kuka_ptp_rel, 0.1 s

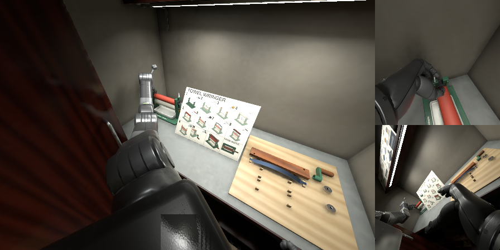R joints -31 12 -2 139 -86 58 -162, 197 -21 182, -28 96 6, 96 27 3, 96, tips 15 -12 123, 21 106 124, 4 106 125, -13 107 122, -28 104 102. L joints 15 61 62 48 1 -62 60, 187 952 165, 50 28 -82, 51 -86 1, 20, tips 16 -22 124, 15 -70 125, 6 -44 69, -10 -40 62, -21 -39 57. Torso joints 387. Base. Head 63 41. Camera 26 78 587, 34 67 -66, 89 -45 0

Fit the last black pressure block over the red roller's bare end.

R: PTP_REL {A1 -0.06, A2 0.02, A3 0.06, A4 0.07, A5 0.07, A6 0.01, A7 -0.01}
L: PTP_REL {A1 -2.04, A2 0.43, A3 1.49, A4 2.88, A5 1.18, A6 -2.85, A7 -0.31}
L: GRIP(22.8)
L: SET_index({index_x 0.7, index_y 0.9, index_z 0.2})
L: SET_middle({middle_x -0.1, middle_y 0.0, middle_z 1.1})
L: SET_ring({ring_x 0.1, ring_y 0.7, ring_z 1.5})
L: SET_little({little_x -0.5, little_y -0.1, little_z 1.4})
